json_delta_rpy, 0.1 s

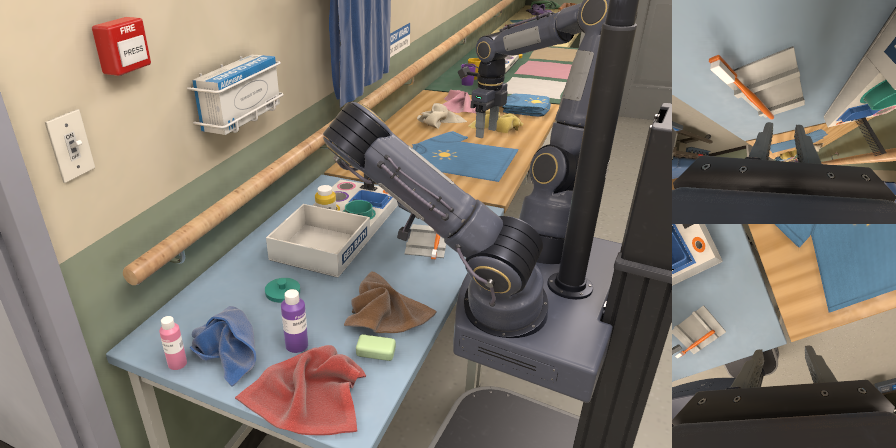R 314 -409 222, 0 0 -100, -17 -99 0, 58. L 353 -113 82, 20 -68 -70, 96 -1 28, 30. Base. Camera -179 1089 830, 48 -72 -50, -84 -54 -4

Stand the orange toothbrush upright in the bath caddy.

{"left": {"position": {"x": -6.1, "y": 2.6, "z": -4.7}, "rotation": {"roll": -0.5, "pitch": 2.7, "yaw": 2.6}}}
